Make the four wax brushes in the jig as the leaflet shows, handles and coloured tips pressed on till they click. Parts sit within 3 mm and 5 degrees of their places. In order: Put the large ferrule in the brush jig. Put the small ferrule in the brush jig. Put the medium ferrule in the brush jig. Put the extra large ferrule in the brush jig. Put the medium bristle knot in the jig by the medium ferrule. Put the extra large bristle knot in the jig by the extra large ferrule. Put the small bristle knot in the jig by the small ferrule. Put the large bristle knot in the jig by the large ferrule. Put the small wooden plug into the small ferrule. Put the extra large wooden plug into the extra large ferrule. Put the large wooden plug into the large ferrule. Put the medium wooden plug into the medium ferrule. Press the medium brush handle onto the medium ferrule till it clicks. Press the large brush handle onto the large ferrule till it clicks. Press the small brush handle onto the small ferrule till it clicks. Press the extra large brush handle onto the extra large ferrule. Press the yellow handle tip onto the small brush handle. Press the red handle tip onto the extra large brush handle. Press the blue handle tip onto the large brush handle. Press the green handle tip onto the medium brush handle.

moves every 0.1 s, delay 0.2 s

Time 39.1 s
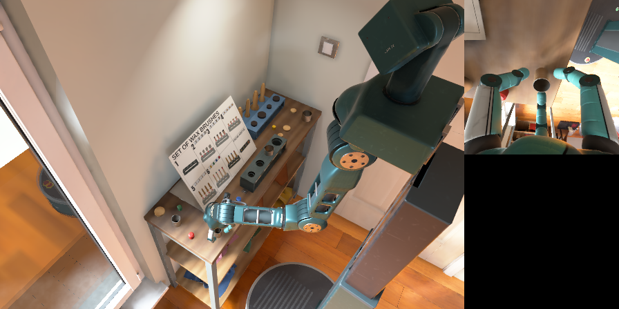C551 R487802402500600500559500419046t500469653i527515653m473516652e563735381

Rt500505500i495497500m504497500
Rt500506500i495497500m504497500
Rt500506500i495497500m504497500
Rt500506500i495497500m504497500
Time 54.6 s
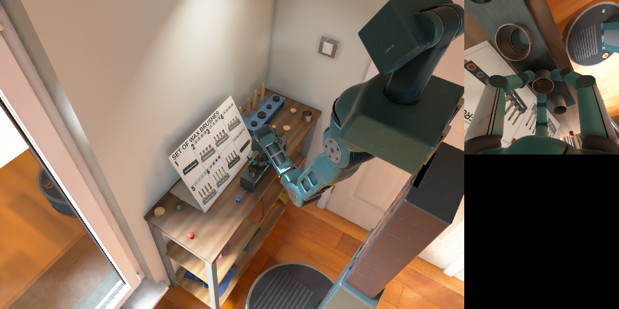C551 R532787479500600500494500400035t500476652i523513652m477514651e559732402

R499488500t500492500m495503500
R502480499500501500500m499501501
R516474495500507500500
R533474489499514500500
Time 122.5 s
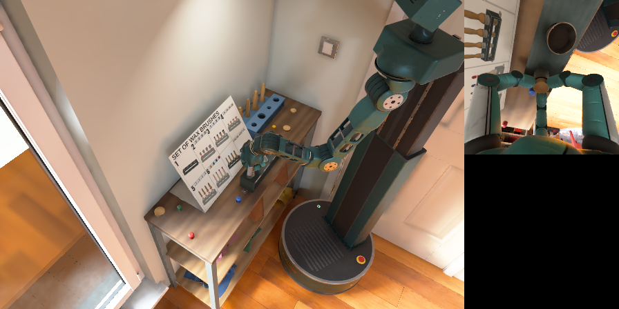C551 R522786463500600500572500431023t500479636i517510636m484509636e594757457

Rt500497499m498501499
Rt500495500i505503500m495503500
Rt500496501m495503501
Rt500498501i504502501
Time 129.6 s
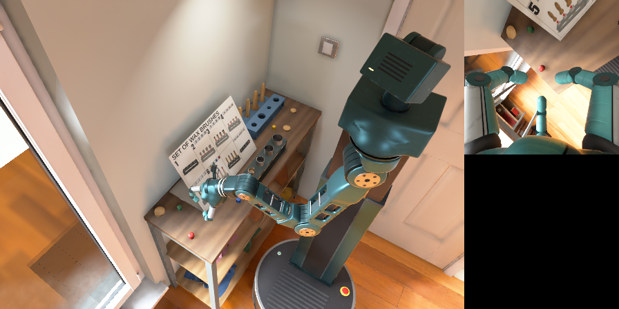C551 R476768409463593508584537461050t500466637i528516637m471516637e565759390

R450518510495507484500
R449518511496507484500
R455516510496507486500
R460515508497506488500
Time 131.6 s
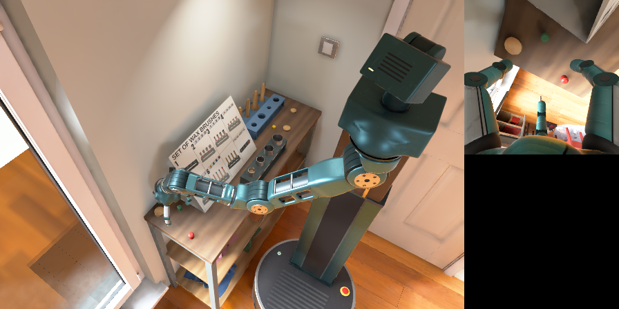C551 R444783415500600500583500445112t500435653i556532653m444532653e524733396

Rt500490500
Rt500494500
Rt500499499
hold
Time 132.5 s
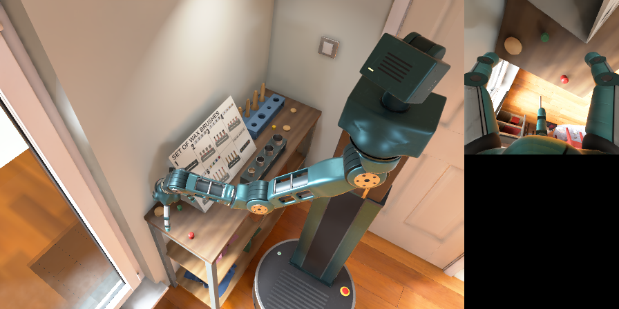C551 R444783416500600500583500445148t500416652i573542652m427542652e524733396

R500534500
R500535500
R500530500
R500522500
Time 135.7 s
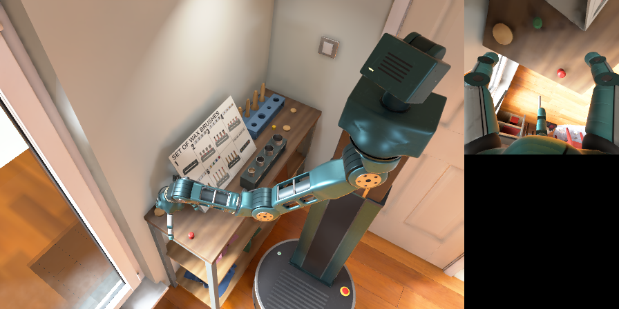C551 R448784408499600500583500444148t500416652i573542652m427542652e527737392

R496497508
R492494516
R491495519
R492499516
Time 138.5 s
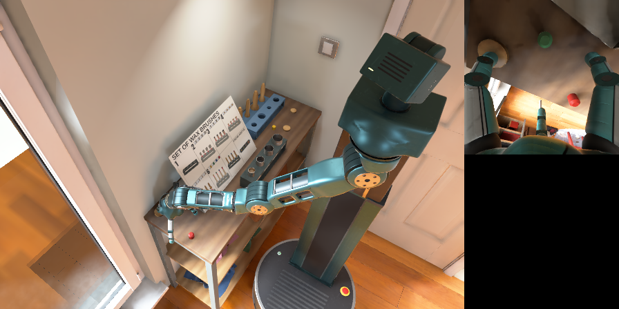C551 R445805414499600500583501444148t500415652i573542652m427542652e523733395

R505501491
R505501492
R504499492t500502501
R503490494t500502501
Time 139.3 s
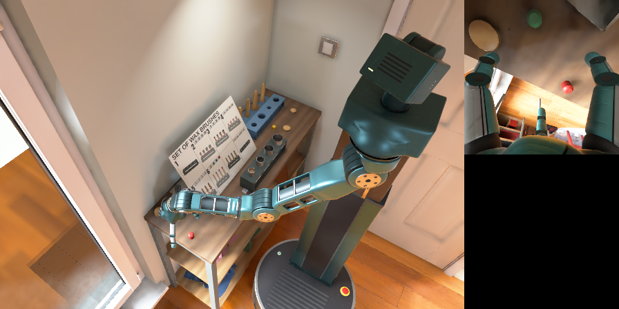C551 R448800408500600500583500444148t500417653i573542652m427542652e528738392

R500470500
R500483500
hold
hold
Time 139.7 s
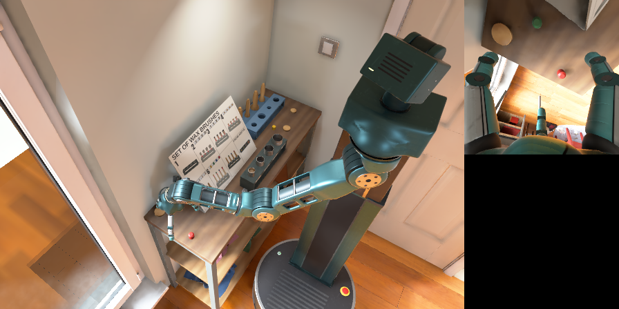C551 R448785408500600500583500444148t500415653i573542652m427542652e528738392

hold
R496496508
R492494516
R491495519
R492499516
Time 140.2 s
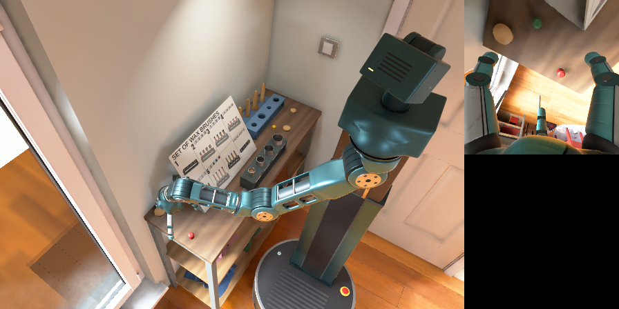C551 R447784409500600500583500444148t500415653i573542652m427542652e527737393

hold
R498500503
hold
hold
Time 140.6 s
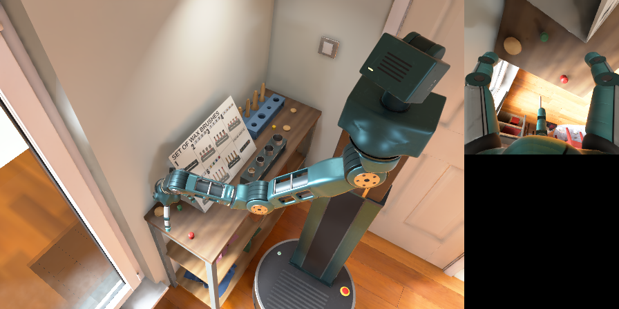C551 R444783415500600500583500444148t500415653i573542652m427542652e524733396

R500507500
R500517500
R501528499
R500534499
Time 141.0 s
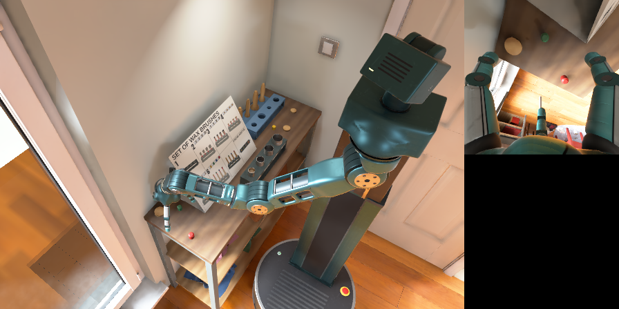C551 R444785415500600500583500444148t500415653i573542652m427542652e524733396

R500535499
R500530500
R500523500
R500516500
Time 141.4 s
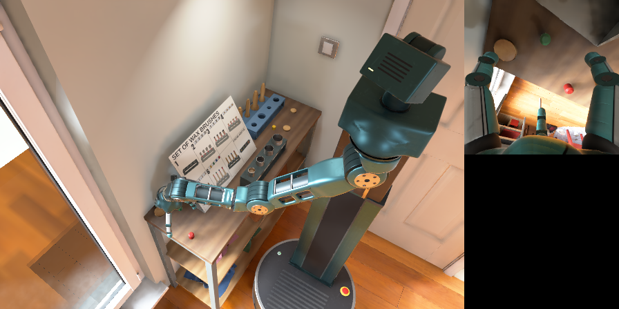C551 R444798415500600500583500444148t500415653i573542652m427542652e523733396

R500508500
hold
R500500500
hold
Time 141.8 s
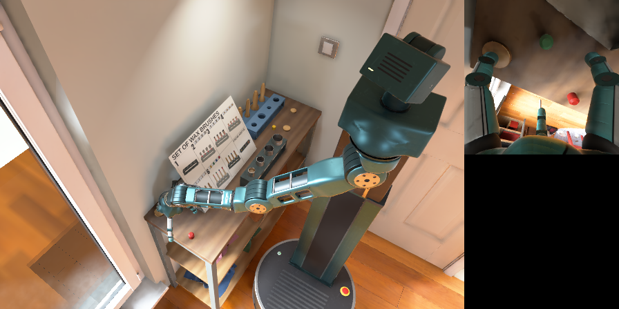C551 R444804415500600500583500444148t500415653i573542652m427542652e523732396

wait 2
R500503500
R500505500
R502504497
R503502493t500501500
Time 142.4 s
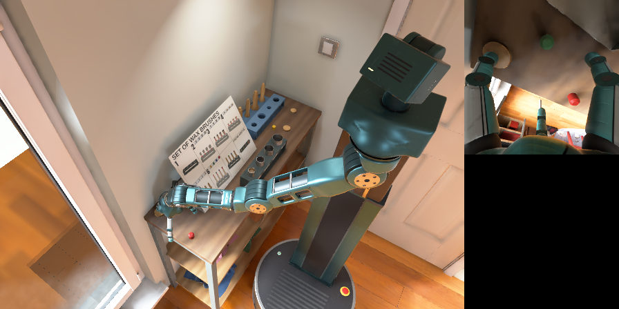C551 R444805415500600500583500444148t500415653i573542652m427542652e522731396

R505501491
R505501490
R505501490
R505500491
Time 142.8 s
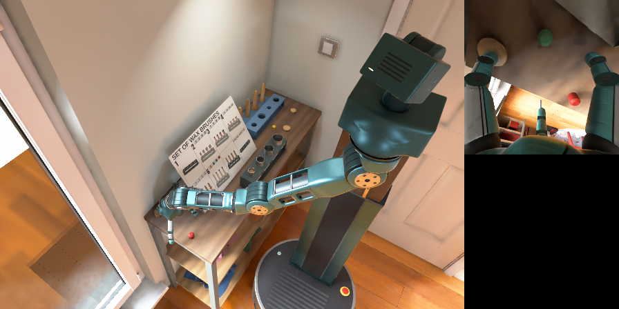C551 R445805413500600500583501444148t500415652i573542652m427542652e524733395

R505501492t500502500
R504499492
R503490494
R501478497
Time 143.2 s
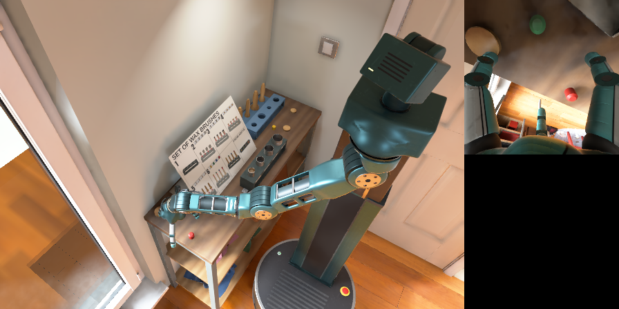C551 R447805409499600500583501444148t500416652i573542652m427542652e527737392

R500464500t500499500
R500457501
R500460501
R500470500
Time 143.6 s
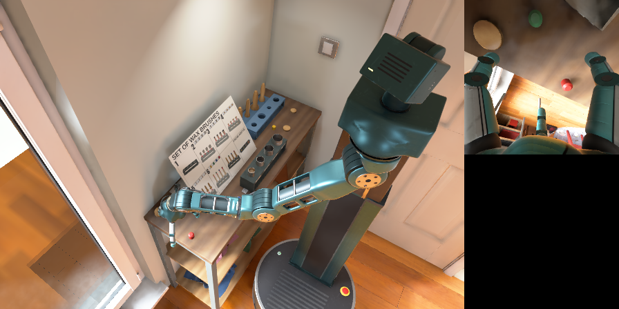C551 R448797408500600500583500444148t500417652i573542652m427542652e528738392

R500483500
hold
hold
hold
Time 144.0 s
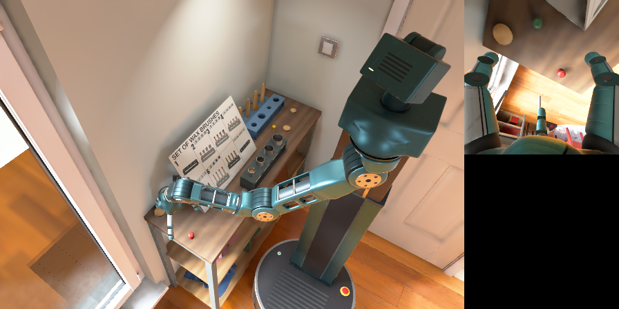C551 R448784408500600500583500444148t500416652i573542652m427542652e527737392

R496497508
R492494515
R491495518
R492499515
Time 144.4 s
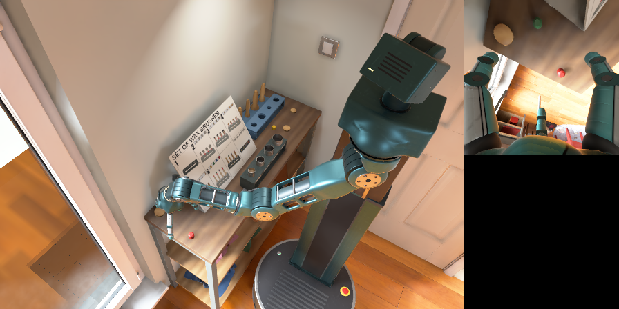C551 R447784409500600500583500444148t500416652i573542652m427542652e527737393

R496501509
hold
hold
hold
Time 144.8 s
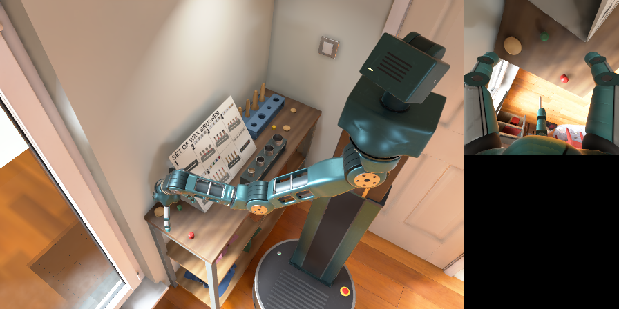C551 R444783415500600500583500444148t500416652i573542652m427542652e524733396

R500507500
R500517500
R500528500
R500534500
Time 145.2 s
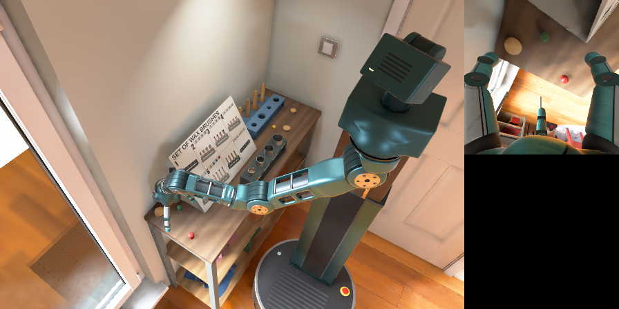C551 R444785415500600500583500444148t500416652i573542652m427542652e524733396

R500534500
R500530500
R500523500
R500516500
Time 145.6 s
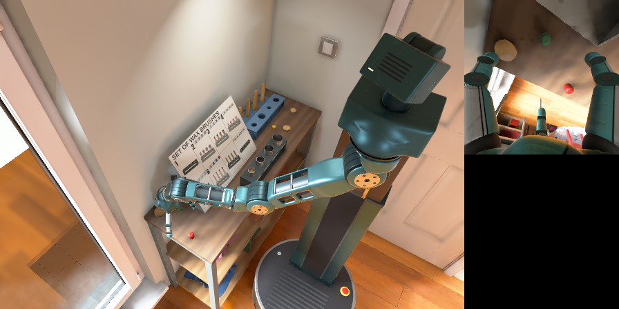C551 R444797415501600500583500444148t500416652i573542652m427542652e524733396

R500508500
R500503500
hold
hold
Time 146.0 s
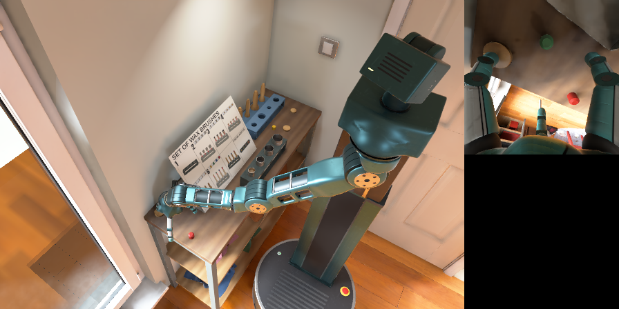C551 R444804415500600500583500444148t500416652i573542652m427542652e523732396

hold
R500503500
R500505499
R502504496
R504501493
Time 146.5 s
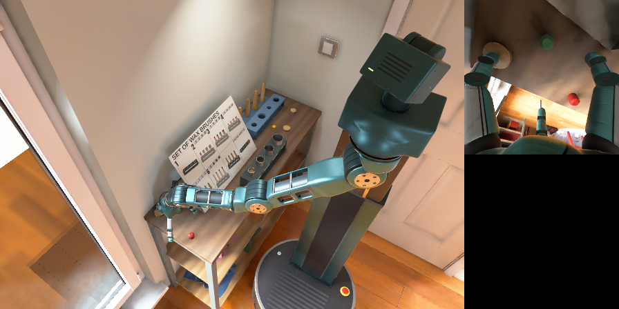C551 R444805415500600500583500444148t500416652i573542652m427542652e522731396

R505501491
R505501490
R505501490t500501501
R505501491
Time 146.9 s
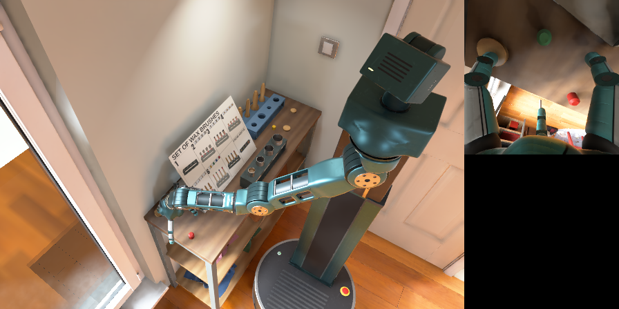C551 R445805413500600500583500444148t500415652i573542652m427542652e525734394

R504501492
R504499492
R503490494t500502501
R501478498
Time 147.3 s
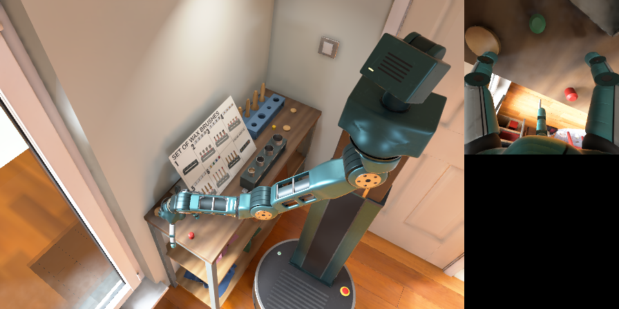C551 R447805409499600500583501444148t500415652i573542652m427542652e527737392

R499464500
R500457500t500500499
R500460500
R500470500
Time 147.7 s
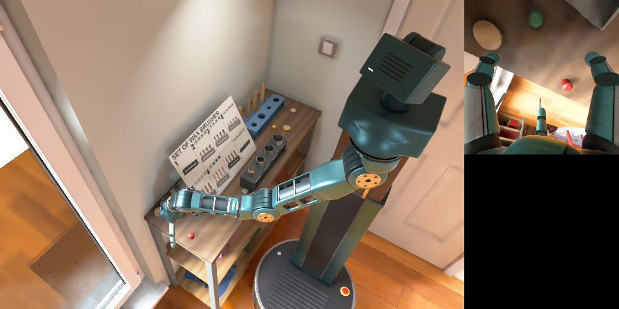C551 R448795408500600500583500444148t500416653i573542652m427542652e528738392

R500483500t500499500
hold
hold
hold
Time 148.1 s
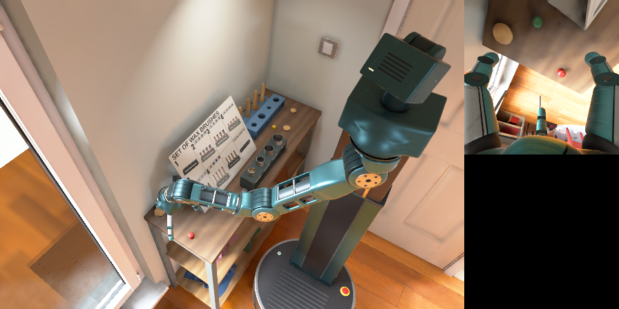C551 R448784408500600500583500444148t500416652i573542652m427542652e527737392

R496497508
R492494516
R491495519
R493499516
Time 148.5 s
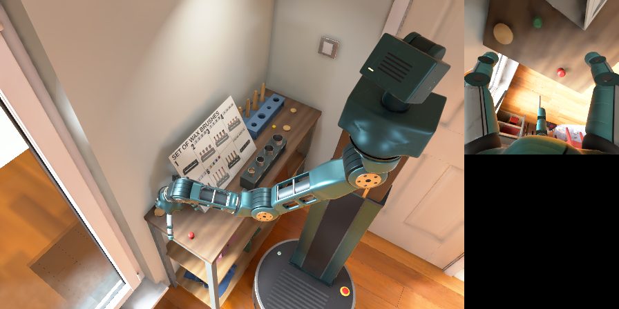C551 R447784410500600500583500444148t500415652i573542652m427542652e526735393

R496501509
hold
hold
hold
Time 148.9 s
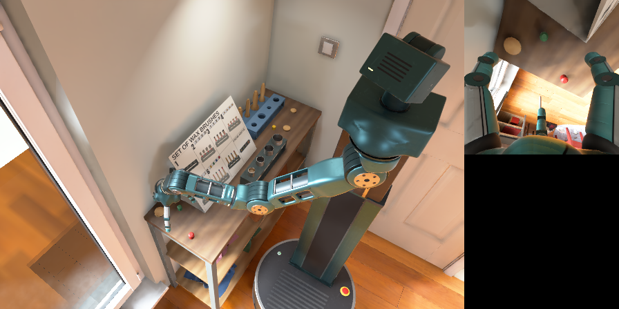C551 R444783415500600500583500444148t500415652i573542652m427542652e524733396

R500507500
R500516500
R500528500
R500534499
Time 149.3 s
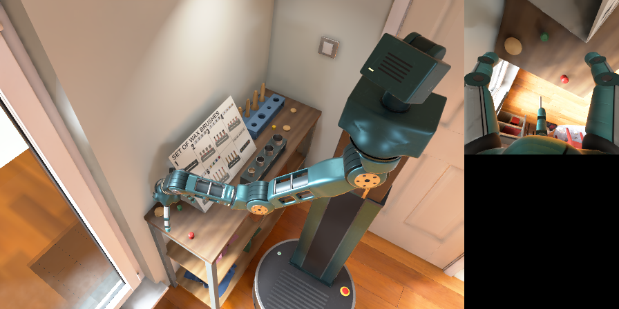C551 R444785415500600500583500444148t500415652i573542652m427542652e524733396

R500535499
R500530499
R500523500
R500516500
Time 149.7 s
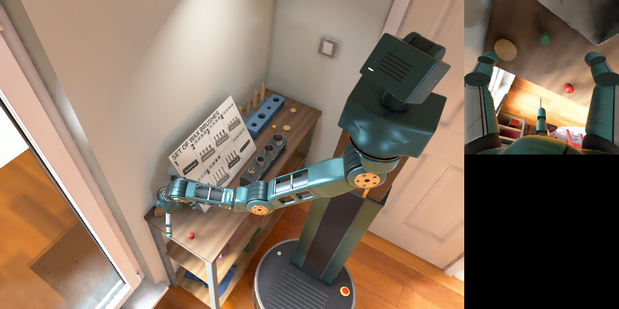C551 R444798415500600500583500444148t500415652i573542652m427542652e523733396

R500508500
R500503500
hold
hold
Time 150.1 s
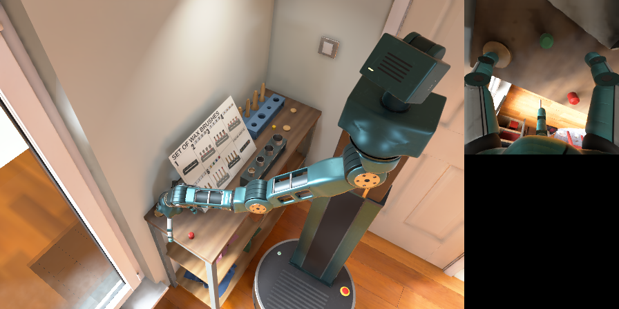C551 R444804415500600500583500444148t500415652i573542652m427542652e523732396

hold
R500503500
R501505500
R502504497
R504502494
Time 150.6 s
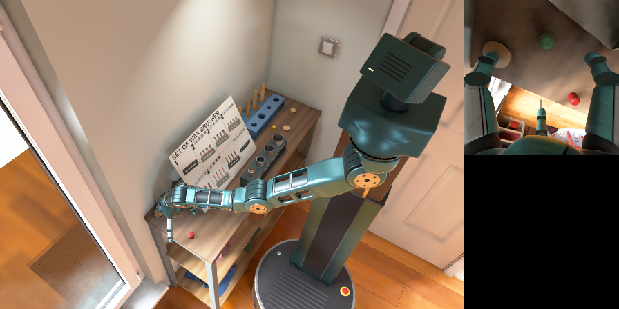C551 R444805415500600500583500444148t500415652i573542652m427542652e522731396

R505501491t500501500
R505501490
R505501490
R505501491t500502501
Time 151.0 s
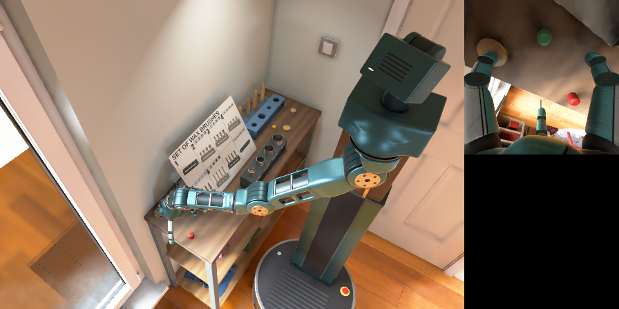C551 R445805413500600500583501444148t500414652i573542652m427542652e524734395

R505500492
R504498492
R503490494t500502501
R500478497t500501500
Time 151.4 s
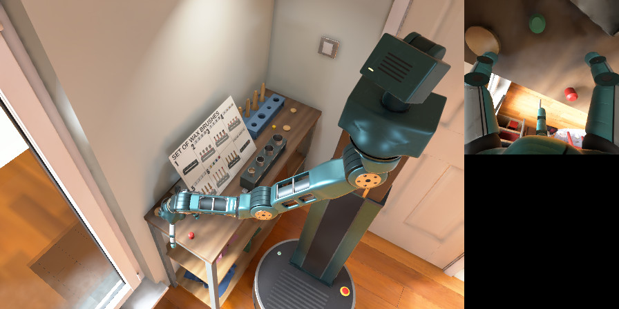C551 R447805409499600500583501444148t500415652i573542652m427542652e527737393

R499465500t500499500
R500457501
R501460501
R500469500
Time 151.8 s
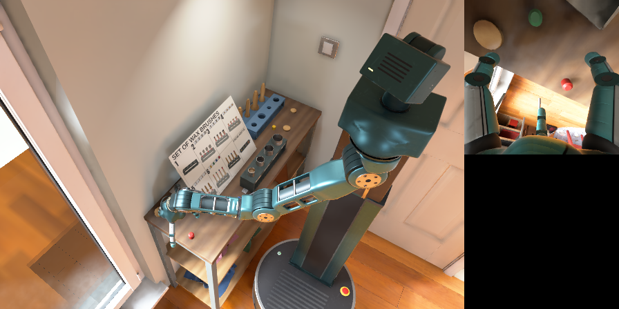C551 R448797408500600500583500444148t500417653i573542652m427542652e528738392

R500484500
R499494500
R500500500
hold
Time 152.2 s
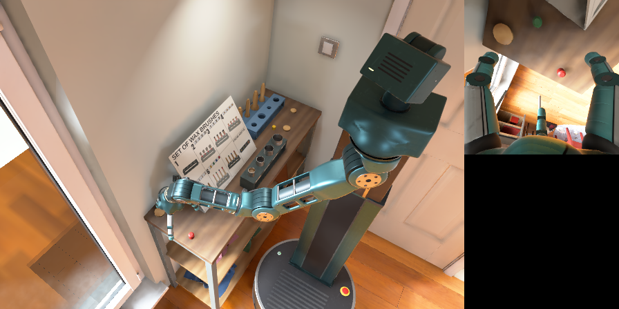C551 R448784408500600500583500444148t500415653i573542652m427542652e527738392

R500499501
R496496508
R492494515
R491496518
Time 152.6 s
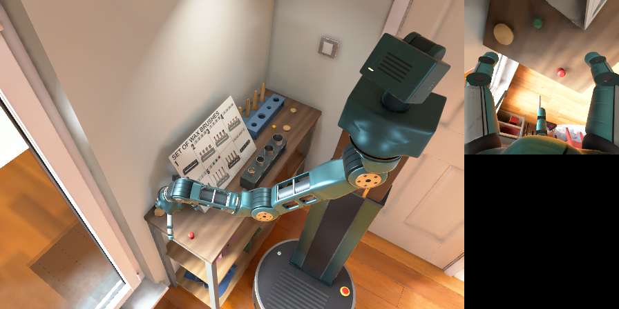C551 R447784408500600500583500444148t500415653i573542652m427542652e527737392

R492499515
R496501509
hold
hold
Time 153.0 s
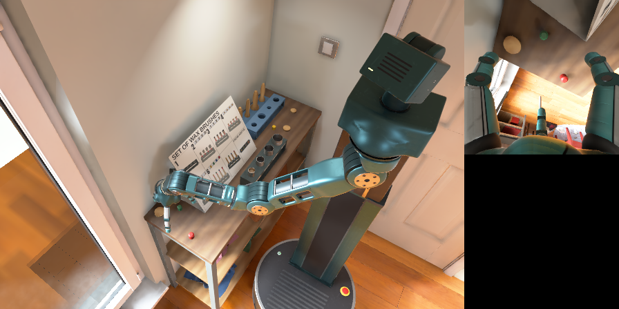C551 R444783415500600500583500444148t500415653i573542652m427542652e524733395

hold
R500507500
R500516500
R501528500
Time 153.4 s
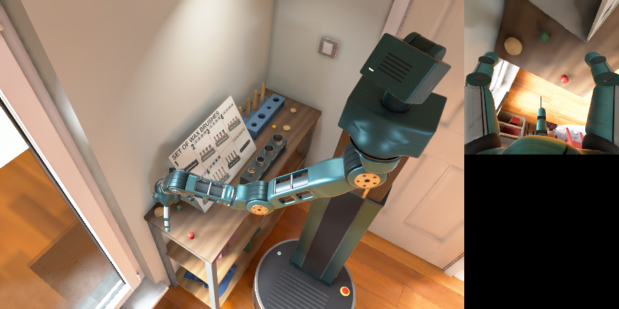C551 R444784415500600500583500444148t500415653i573542652m427542652e524733396

R500534500
R500535499
R500530500
R500523500
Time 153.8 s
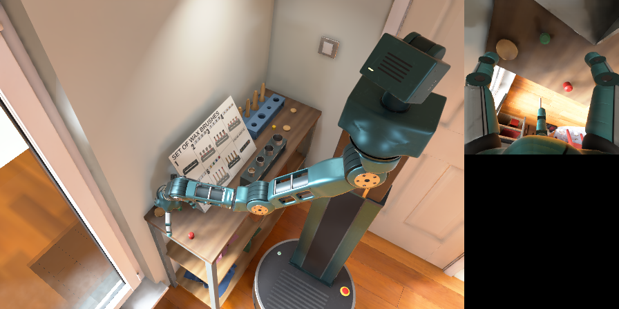C551 R444796415500600500583500444148t500415653i573542652m427542652e524733396

R500516500
R500508500
R500503500
hold
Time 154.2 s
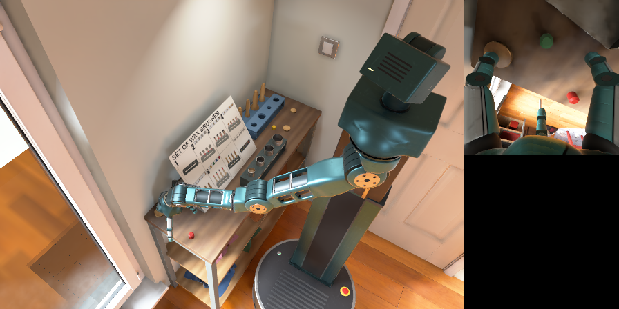C551 R444804415500600500583500444148t500415653i573542652m427542652e523732396

hold
R500503500
R501506499
R502504496
R504502493
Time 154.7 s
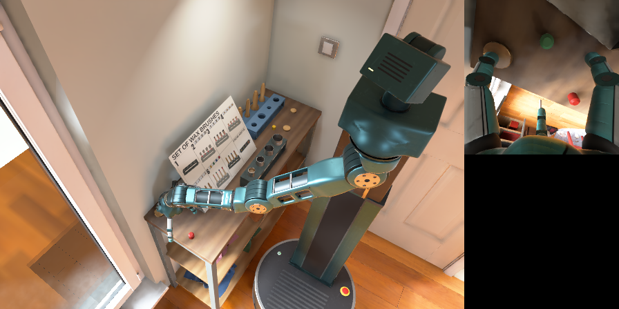C551 R444805415500600500583500444148t500415653i573542652m427542652e522731396

R505501491t500501500
R505501491
R505501490t500502500
R505501491
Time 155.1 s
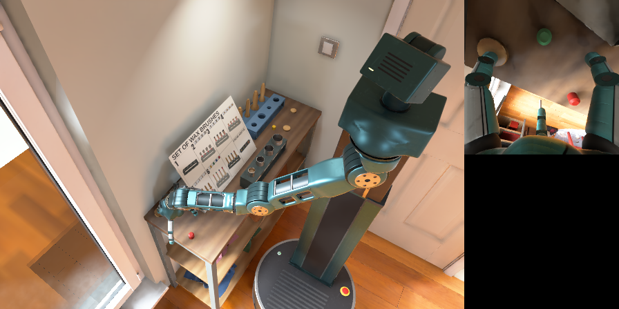C551 R446805412500600500583501444148t500414652i573542652m427542652e525735394

R505501491t500502500
R504499492
R503490494
R501478498t500501501
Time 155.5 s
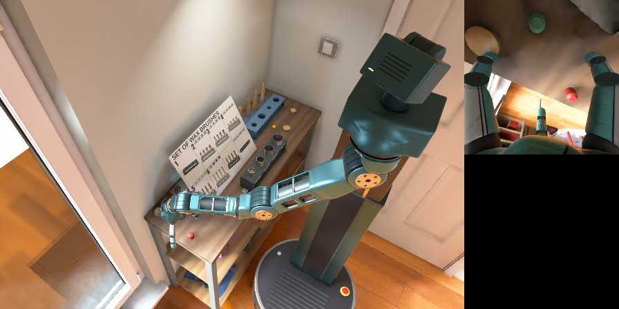C551 R447805409499600500583501444148t500415652i573542652m427542652e527737392

R499464500500500500500
R500457501t500499500
R500460500
R500470500
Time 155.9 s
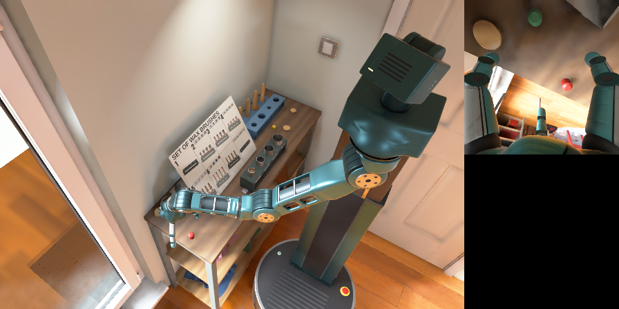C551 R448797408500600500583500444148t500417653i573542652m427542652e528739392

R500483500
hold
hold
hold
